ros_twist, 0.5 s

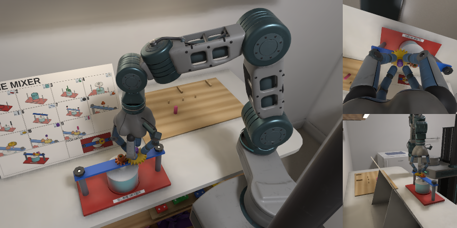R 341 286 156, 0 0 -100, 49 87 0, 28, tips 0 -24 157, 24 0 157, 0 23 157, -24 0 157. Base. Camera -136 425 736, 66 -34 -66, -41 -91 6

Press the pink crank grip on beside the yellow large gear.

twist: {linear: {x: 0.039, y: -0.038, z: 0.088}, angular: {x: 0.00, y: 0.00, z: -0.02}}
gripper: {position: 0.029}
thumb: {thumb_x: 0.000, thumb_y: 0.000, thumb_z: 0.000}
index: {index_x: 0.000, index_y: 0.000, index_z: 0.000}
middle: {middle_x: 0.000, middle_y: 0.000, middle_z: 0.000}
ring: {ring_x: 0.000, ring_y: 0.000, ring_z: 0.002}
cmd_vel: {linear: {x: 0.000, y: 0.000}, angular: {z: 0.000}}
